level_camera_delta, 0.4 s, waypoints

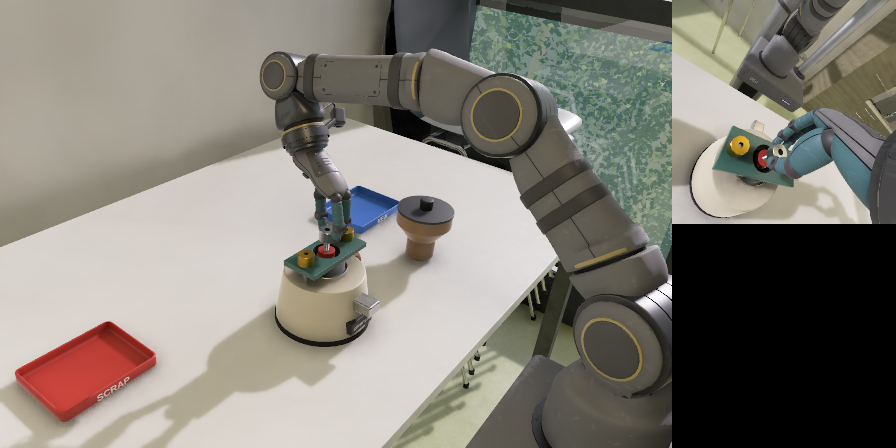R 17 442 747, 1 100 0, 50 0 -86, 15, tips 13 24 104, 20 50 106, 5 53 104. Base. Camera 1334, 3 50 87, 100 -6 0

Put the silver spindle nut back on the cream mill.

R500504500498500499485t502513496i499492497m500495498 B500500500
